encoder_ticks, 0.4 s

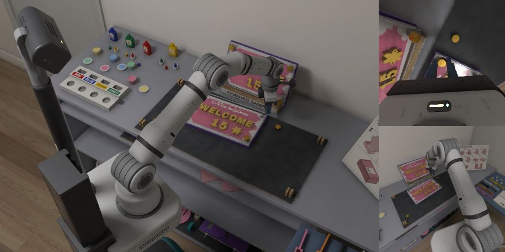R joints -4 56 69 0 54 -139, 734 46 85, 0 0 -100, -61 -79 0, 22. Torso joints 533. Base. Camera -318 -828 1487, 40 54 -74, 77 -63 -5
2003,2688,2838,2047,2667,472,22,533,0,0,2048

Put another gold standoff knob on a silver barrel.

1985,2695,2857,2050,2642,178,13,533,0,0,2048
